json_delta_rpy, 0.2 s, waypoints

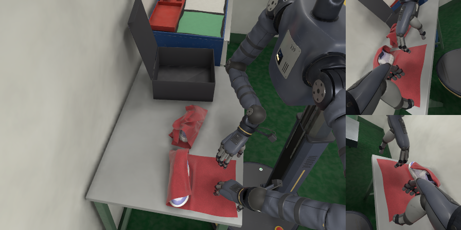R 258 114 57, 1 1 -100, 82 57 1, 70, tips 15 4 124, 21 90 125, 4 89 125, -13 90 122, -27 88 109. L 292 284 58, 1 -1 -100, -49 87 -1, 70, tips 15 -4 125, 21 -89 125, 4 -89 125, -12 -89 121, -28 -92 108. Base. Camera 534 762 1055, -4 -67 -74, -100 5 0

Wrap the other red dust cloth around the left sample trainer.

{"right": {"position": {"x": 10.0, "y": -0.5, "z": -20.0}, "grip": 0.74, "thumb": {"thumb_x": 0.1, "thumb_y": -0.4, "thumb_z": -0.2}, "index": {"index_x": 0.0, "index_y": 1.3, "index_z": 0.0}, "ring": {"ring_x": 0.0, "ring_y": 0.1, "ring_z": 0.0}, "little": {"little_x": -0.6, "little_y": 2.6, "little_z": -0.8}}, "left": {"position": {"x": 5.0, "y": -0.3, "z": -25.0}, "rotation": {"roll": 0.0, "pitch": 0.1, "yaw": 0.0}, "grip": 0.74, "thumb": {"thumb_x": -0.1, "thumb_y": 0.2, "thumb_z": -0.3}, "little": {"little_x": 0.5, "little_y": 0.8, "little_z": 0.2}}}
